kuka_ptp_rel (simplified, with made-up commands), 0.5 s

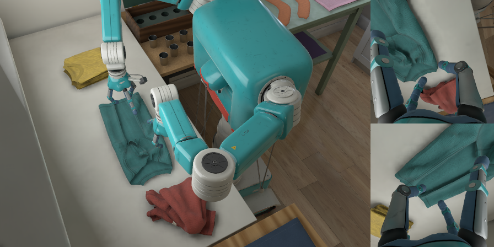R joints 109 45 -102 105 107 -66 61, 432 -115 879, 0 0 -100, 97 23 0, 37, tips 0 -25 123, 92 0 112, 0 26 123, -96 0 109. L joints 90 50 -77 125 -87 84 -68, 348 127 882, 1 0 -100, -95 -32 0, 37, tips 0 25 123, 96 0 109, 0 -25 123, -96 0 108. Torso joints 356. Base. Camera 536 739 1799, -23 -57 -79, -93 37 1

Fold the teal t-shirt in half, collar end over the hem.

R: PTP_REL {A1 0.11, A2 0.11, A3 0.00, A4 0.32, A5 -0.08, A6 0.07, A7 0.23}
R: GRIP(37.4)
L: PTP_REL {A1 0.09, A2 -0.02, A3 0.04, A4 0.23, A5 0.00, A6 0.04, A7 0.28}
L: GRIP(36.8)
SET_base({forward 2.7, left -7.4, turn_left 8.73})
